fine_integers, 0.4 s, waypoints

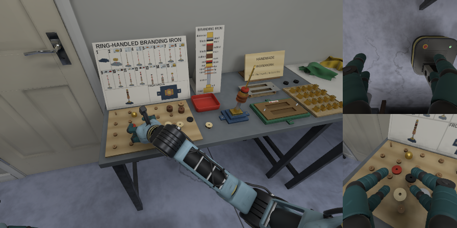R 532 21 850, 77 36 -53, 44 -90 1, 38, tips 19 -27 131, 19 27 131, -19 26 131, -19 -27 131. L 251 370 788, 0 0 -100, 0 -100 0, 112, tips 19 66 131, 19 -66 131, -19 -66 131, -19 66 131. Base. Head -12 45. Camera 131 -15 1302, 69 -15 -71, -21 -98 0
53241,2108,84987,-25137,-5836,-13958,3750,1855,-2691,13115,1857,2679,13091,-1857,2645,13080,-1857,-2691,13087,25064,36983,78829,31397,-3,-33,11170,1856,6610,13104,1857,-6608,13104,-1857,-6608,13104,-1857,6613,13102,0,0,0,-2079,7844

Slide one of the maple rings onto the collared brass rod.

53150,2041,81755,-25129,-5697,-13986,3787,1855,-2682,13102,1857,2713,13097,-1857,2680,13086,-1857,-2722,13093,25075,36999,78832,31404,0,-16,11170,1856,6610,13104,1857,-6608,13104,-1857,-6608,13104,-1857,6614,13101,1,4,4,-2074,7844
